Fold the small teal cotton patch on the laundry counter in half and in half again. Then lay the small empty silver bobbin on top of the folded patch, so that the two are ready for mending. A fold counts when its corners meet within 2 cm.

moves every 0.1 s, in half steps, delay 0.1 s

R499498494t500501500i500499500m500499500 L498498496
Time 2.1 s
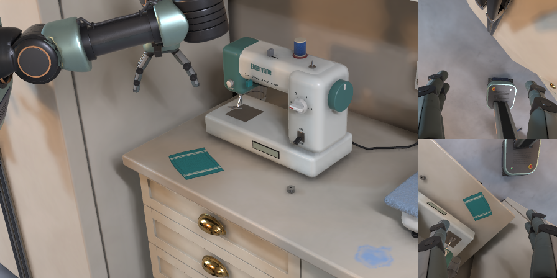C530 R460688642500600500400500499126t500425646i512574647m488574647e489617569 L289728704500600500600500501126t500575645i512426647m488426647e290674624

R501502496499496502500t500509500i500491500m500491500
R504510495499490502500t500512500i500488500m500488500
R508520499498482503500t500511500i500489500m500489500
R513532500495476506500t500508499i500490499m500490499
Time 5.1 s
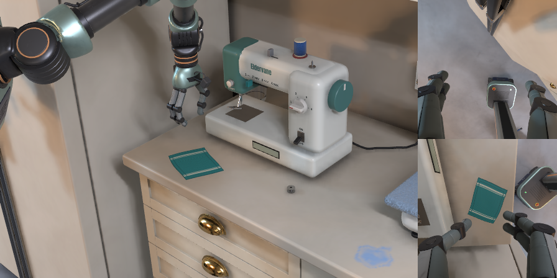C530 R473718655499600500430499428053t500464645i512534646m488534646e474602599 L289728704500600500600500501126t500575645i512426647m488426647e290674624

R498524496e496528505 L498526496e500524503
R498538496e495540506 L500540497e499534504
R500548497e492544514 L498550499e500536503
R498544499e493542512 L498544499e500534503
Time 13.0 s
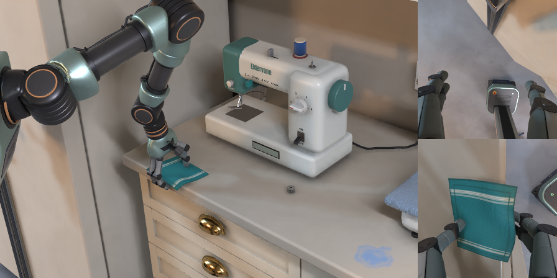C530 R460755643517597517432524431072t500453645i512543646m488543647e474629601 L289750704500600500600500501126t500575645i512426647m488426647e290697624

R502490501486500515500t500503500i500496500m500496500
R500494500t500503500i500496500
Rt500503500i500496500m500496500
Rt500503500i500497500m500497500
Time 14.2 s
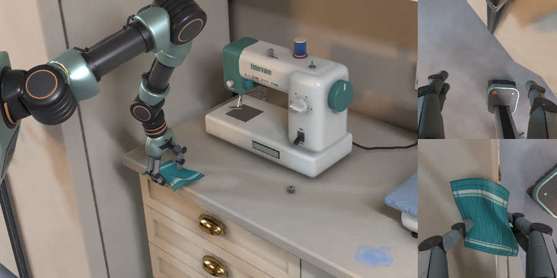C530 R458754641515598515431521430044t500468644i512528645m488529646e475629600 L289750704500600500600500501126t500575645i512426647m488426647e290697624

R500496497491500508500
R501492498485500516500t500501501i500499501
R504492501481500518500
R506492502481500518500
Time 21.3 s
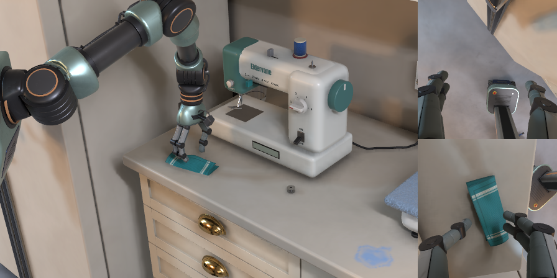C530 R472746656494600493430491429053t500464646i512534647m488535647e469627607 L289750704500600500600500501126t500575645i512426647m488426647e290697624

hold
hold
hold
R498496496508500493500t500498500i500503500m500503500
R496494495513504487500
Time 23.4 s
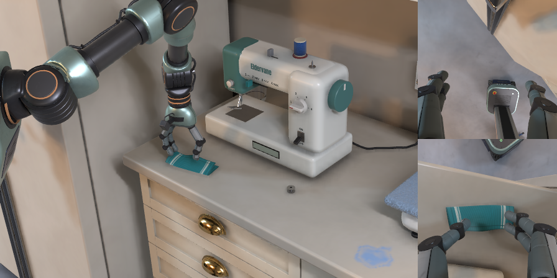C530 R467745654500600500414500550057t500462646i512537647m488537647e470624604 L289750704500600500600500501126t500575645i512426647m488426647e290697624

R501508496
R503520492503502500500
R502522494
R501518496
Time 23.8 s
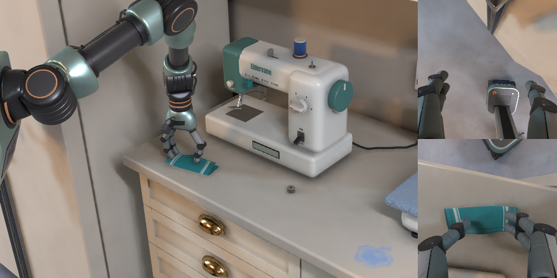C530 R467748653500600501414499551057t500462646i512537647m488537647e470625605 L289750704500600500600500501126t500575645i512426647m488426647e290697624

R500512497
R497506498
hold
hold
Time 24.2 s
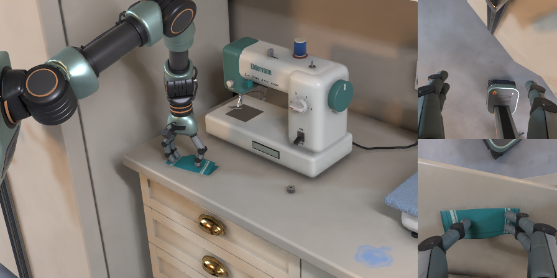C530 R467751654500600501414499551057t500462646i512537647m488537646e469627607 L289750704500600500600500501126t500575645i512426647m488426647e290697624

hold
hold
R498498496500498500500
R495498494500486500500
R491500488500472500500
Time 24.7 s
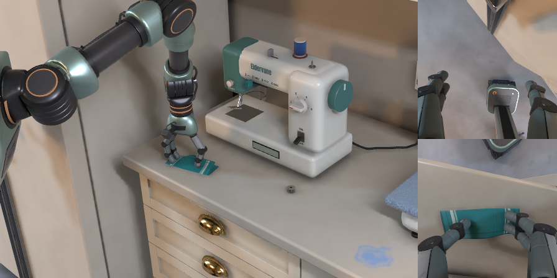C530 R467751653500600501413499549057t500462646i512537647m488537646e469627607 L289750704500600500600500501126t500575645i512426647m488426647e290697624

R490500487500464500500
R491500485500464500500m500501500
R493500487500466500500
R493500487500466500500
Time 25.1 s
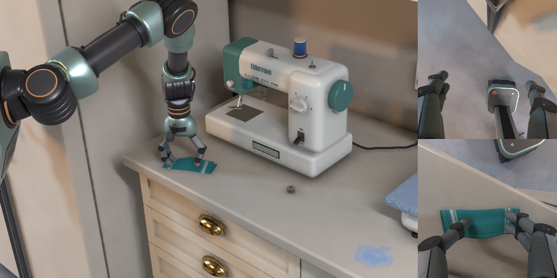C530 R466751651499600501403499526058t500462646i512537647m488537646e470627606 L289750704500600500600500501126t500575645i512426647m488426647e290697624

R493502487498464499500
R493500487498464499500t500499499
R493500487500464500500
R493500487500466500500
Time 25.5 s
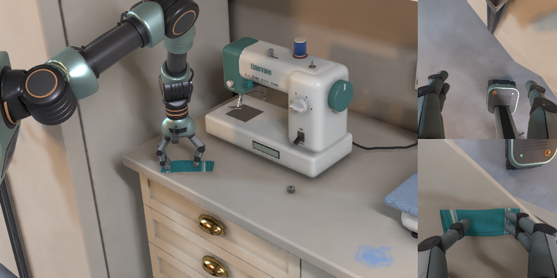C530 R465751650499600500400499499058t500462645i512537647m488537646e471627605 L289750704500600500600500501126t500575645i512426647m488426647e290697624

R493500487500466500500
R493502487500464500500m500502501
R494500488498464499500t500501501
R495500486498464499500
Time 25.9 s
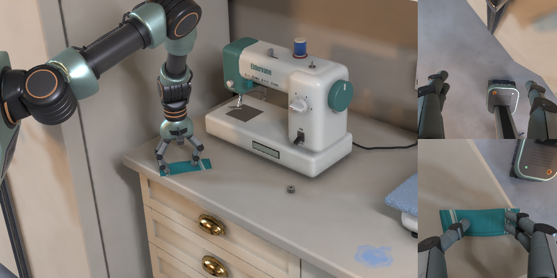C530 R463751648499600500404499474058t500461645i512537646m488537646e472627603 L289750704500600500600500501126t500575645i512426647m488426647e290697624

R495502486500464500500
R494502488500466500500
R496500489498464499500
R496500489498464499500
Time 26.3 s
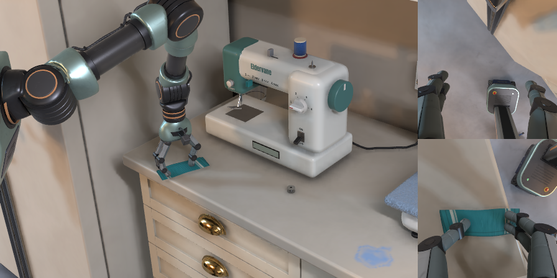C530 R463751646499600500414499450058t500462646i512537647m488537647e473627602 L289750704500600500600500501126t500575645i512426647m488426647e290697624

R496502489501464498500
R496502489501466498500
R497502490498480499500
R499502494498492499500
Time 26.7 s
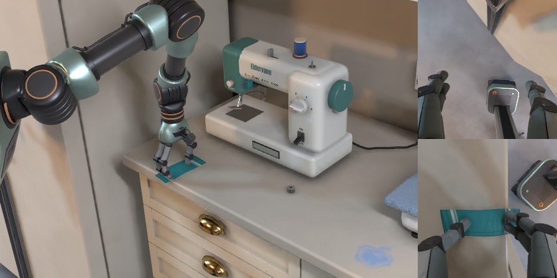C530 R462751645499600500429499430058t500462646i512537647m488537647e474627601 L289750704500600500600500501126t500575645i512426647m488426647e290697624

hold
Rt500499500
R499500494499500502500t500495500i500504500m500507500
R499496492491500508500t500485500i500514500m500517500
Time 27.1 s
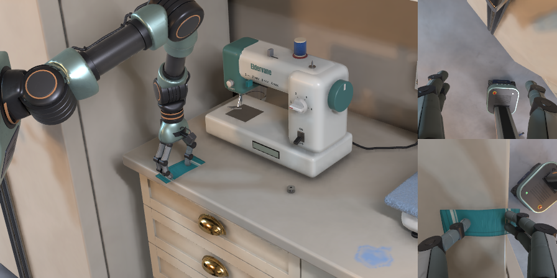C530 R462751645499600499430499429058t500462646i512537647m488537647e474627601 L289750704500600500600500501126t500575645i512426647m488426647e290697624

R496492489483500515500t500481499i500515500m500521499
R487494485491500508500t500482498i500510499m500513499
R480500480502500497500t500486498i500504499m500502499
R485506481510502487500i500501500m500497500
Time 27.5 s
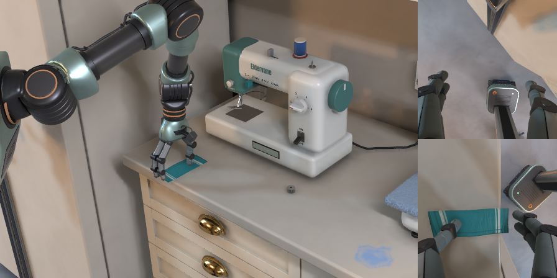C530 R460750643493600493430491429092t500444645i512551646m488555646e473627602 L289750704500600500600500501126t500575645i512426647m488426647e290697624

R489510484516502482500t500496500
R492510491520500480500t500500501
R494510495519500482500t500503501
R495510496519500482500t500507501
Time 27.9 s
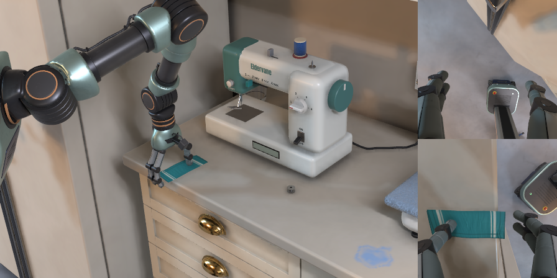C530 R459753641507600506430509429096t500438644i512552647m488552646e476628599 L289750704500600500600500501126t500575645i512426647m488426647e290697624

R498510496519500482500t500508501
R498506496515500487500t500508501
R498500499t500507501
hold
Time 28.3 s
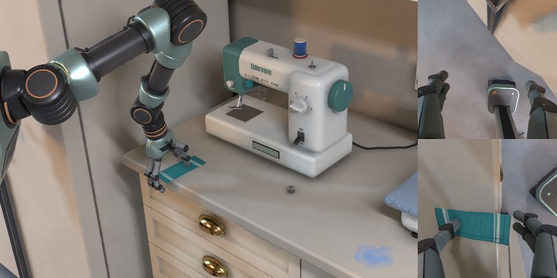C530 R458755641517597517431524431089t500446645i512552647m488552646e475629600 L289750704500600500600500501126t500575645i512426647m488426647e290697624

Rt500504500
Rt500503500i500498500m500498500
R503500500502500497500t500509500i500495500m500494500
R506500505506500492500t500504500
R505498504505500494500t500503500i500495500m500494500
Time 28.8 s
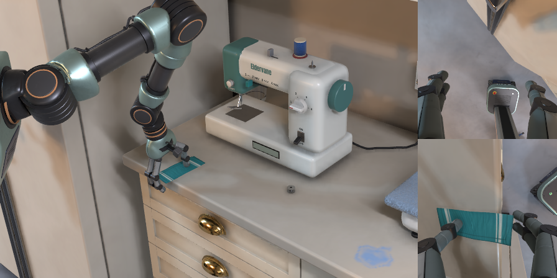C530 R459755641518597518432526432084t500449645i512550647m488550646e475629601 L289750704500600500600500501126t500575645i512426647m488426647e290697624

R502498501t500501500i500495500m500495500
Rt500501500i500495500m500496500
Rt500502500
R501494498495500506500t500503500
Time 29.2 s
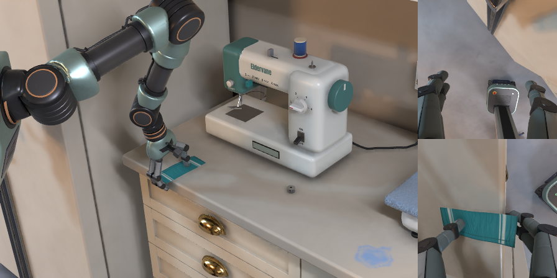C530 R460755642521596520432529432074t500452645i512544647m488544646e474629602 L289750704500600500600500501126t500575645i512426647m488426647e290697624

R503490500487500513500t500499500
R502488501482500517500t500503500i500497500m500497500
R502490501483500515500t500503500i500496500m500496500
R500492500490500510500
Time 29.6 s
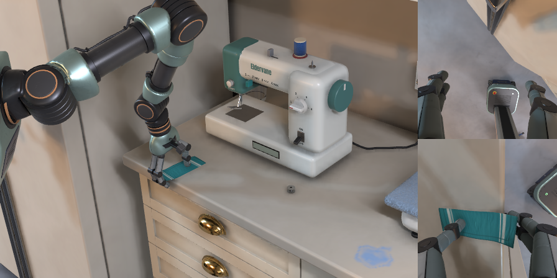C530 R460754642513598513431518430072t500453645i512542647m488543646e475629600 L289750704500600500600500501126t500575645i512426647m488426647e290697624

Rt500503500i500497500m500497500
R498498496499500502500
Rm500498500
hold
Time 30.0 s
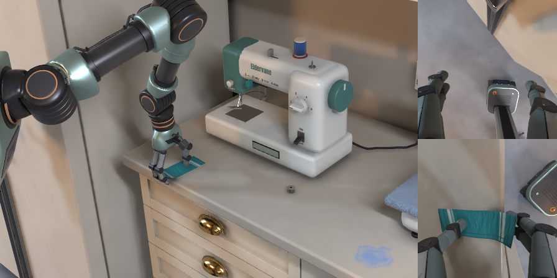C530 R460753643509599508430512430066t500456645i512538647m488539646e475628599 L289750704500600500600500501126t500575645i512426647m488426647e290697624

Rt500502500i500499500
R493502490506500495500t500506500i500496500m500496500
R485504483513500487500t500510499i500493499m500494499
R485502483513500487500t500510499i500493499m500493499
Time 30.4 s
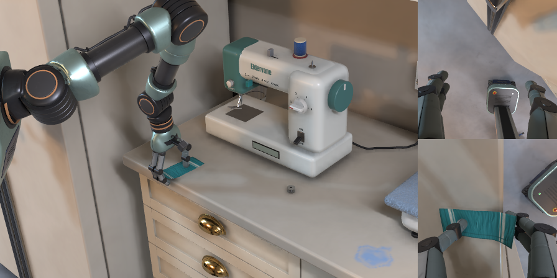C530 R459753642512599511430516430061t500458645i512536647m488536646e476628599 L289750704500600500600500501126t500575645i512426647m488426647e290697624

R487500487509500492500t500510499i500493499m500493499
R490500490508500493500t500508500i500493500m500493500
R492498491508500493500t500507500i500493500m500493500
R493498492t500507500i500494500m500494500
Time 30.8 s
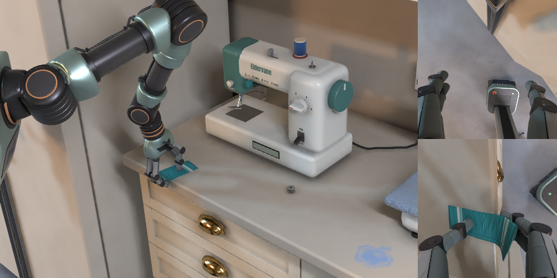C530 R457754640519597518432526432042t500468644i512528646m488528646e475629600 L289750704500600500600500501126t500575645i512426647m488426647e290697624

Rt500507499i500494499m500494499
R499496494494498505500m500495500
R501492496483500515500t500503500i500497500m500497500
R503492500479500521500t500501501i500499501m500499501
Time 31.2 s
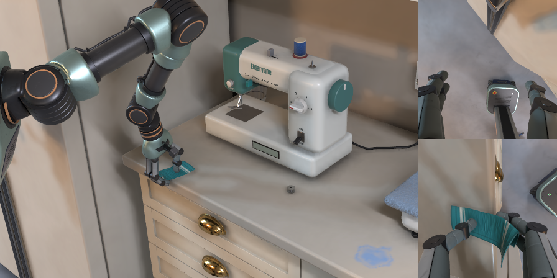C530 R457753639517597516432523431031t500473644i512522645m488522645e476629599 L289750704500600500600500501126t500575645i512426647m488426647e290697624

R505492504479500521500i500500501
R508492506479500521500
R508492509479500521500
R508492509483500519500
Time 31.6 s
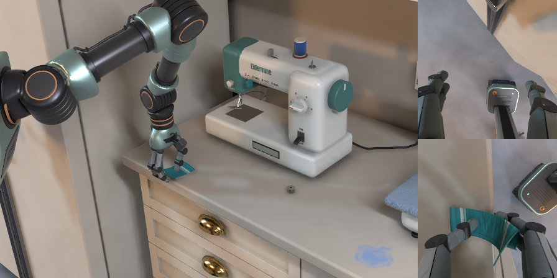C530 R458752640501600500430501429029t500476644i512522646m488522646e476628598 L289750704500600500600500501126t500575645i512426647m488426647e290696624

R504496505i500499500
hold
hold
hold
